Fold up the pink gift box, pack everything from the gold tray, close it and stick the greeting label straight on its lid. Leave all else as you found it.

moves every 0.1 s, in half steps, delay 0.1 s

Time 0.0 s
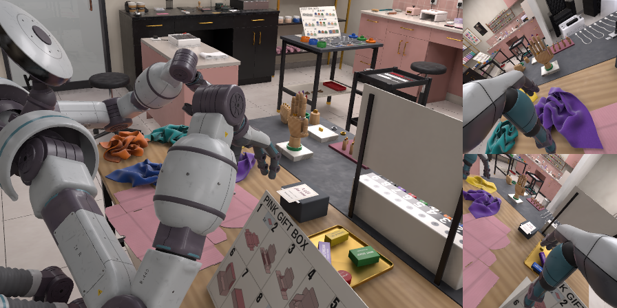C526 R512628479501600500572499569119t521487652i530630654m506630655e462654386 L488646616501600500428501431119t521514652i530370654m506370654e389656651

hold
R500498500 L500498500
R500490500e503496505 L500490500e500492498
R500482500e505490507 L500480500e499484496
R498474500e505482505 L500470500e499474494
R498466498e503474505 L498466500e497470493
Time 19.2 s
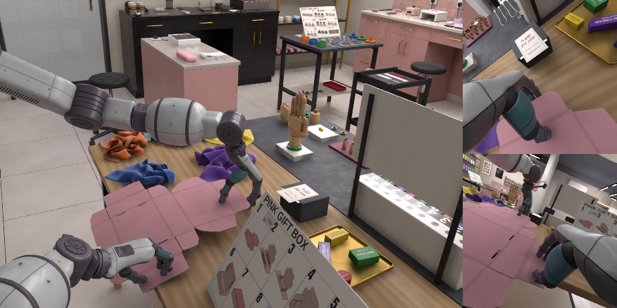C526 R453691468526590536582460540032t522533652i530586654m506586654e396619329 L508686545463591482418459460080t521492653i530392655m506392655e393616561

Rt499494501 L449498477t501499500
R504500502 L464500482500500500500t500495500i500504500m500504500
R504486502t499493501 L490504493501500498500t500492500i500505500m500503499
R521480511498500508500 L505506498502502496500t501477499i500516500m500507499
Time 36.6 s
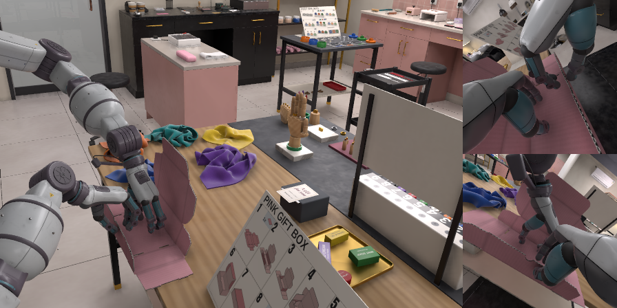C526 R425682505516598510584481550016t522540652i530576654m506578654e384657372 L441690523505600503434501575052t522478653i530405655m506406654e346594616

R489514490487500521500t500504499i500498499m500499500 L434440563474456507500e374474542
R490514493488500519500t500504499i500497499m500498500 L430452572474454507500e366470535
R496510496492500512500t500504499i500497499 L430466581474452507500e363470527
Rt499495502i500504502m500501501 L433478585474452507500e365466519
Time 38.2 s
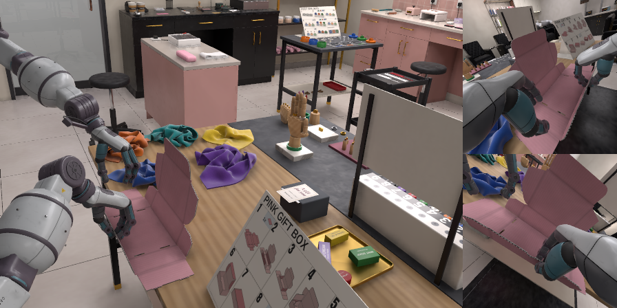C526 R422685502501600500586499551000t522552651i529570653m506570654e387658376 L412673555504595468401509513050t522477653i530407654m506406654e291580627

R499504497499502502500t504529486m501487494
Ri501481492
R512502499499496502500 L505502498500490500500
R532500498500490500500 L516508495497472501500
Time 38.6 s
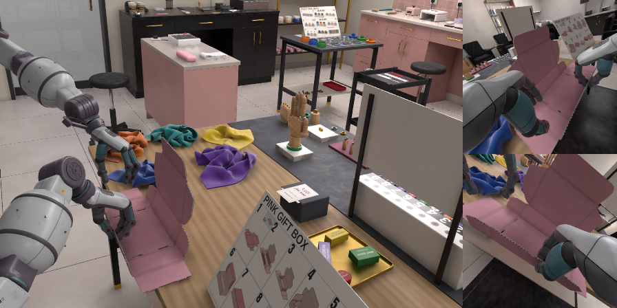C526 R422685502500600500586500551000t522552651i528570653m506569654e386658375 L412673555504595468401509513050t522477653i530407654m506406654e291580627

R549498496500486500500 L522512491495458502500
R561498495500482500500e558470478 L528516494493448501500
R569500497501480503500 L530522499496442500500
R572500496501478503500 L524530501496440500500
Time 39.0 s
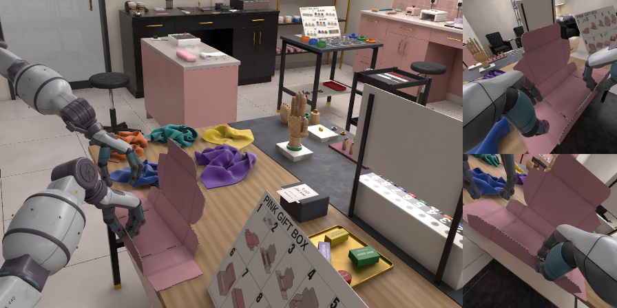C526 R430685501501600500580500559000t522552651i530570653m506569654e395654372 L417675554512593466401507485050t522477653i530407654m506406654e289590623

R572498496502478501500 L520532505494440499500
R572496496502480501500 L513536509494440499500e502576461
R567496496502482501500 L510536512496442500500e508572462
R543500495500496500500t503528487 L507522508497462501500
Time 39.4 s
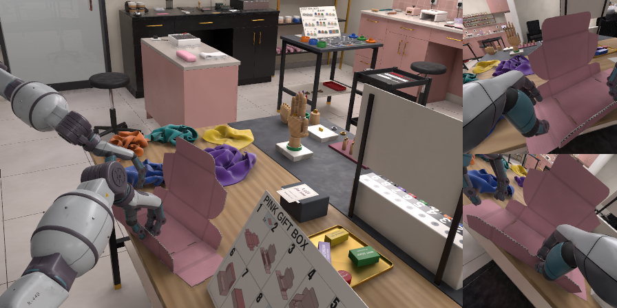C526 R445684500500600499570501571000t522552651i530570653m506569654e407646369 L421682555526592469417504444050t522477653i530407654m506406654e289607616

R513506496500512500500
R499504497501512498500 L500500500503496499500
hold
R498502499500502500500
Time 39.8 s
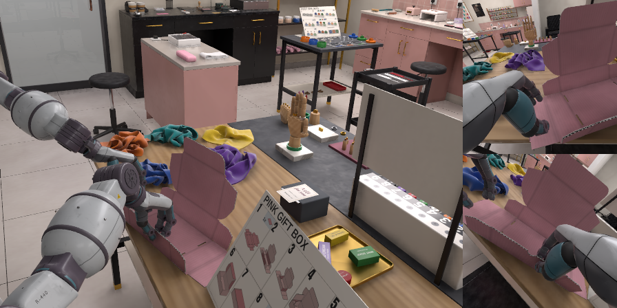C526 R451685500500600500571500570000t522552651i530570653m506569654e409645369 L423684556531591473428503431050t522477653i530407654m506406654e290613612

hold
hold
hold
hold
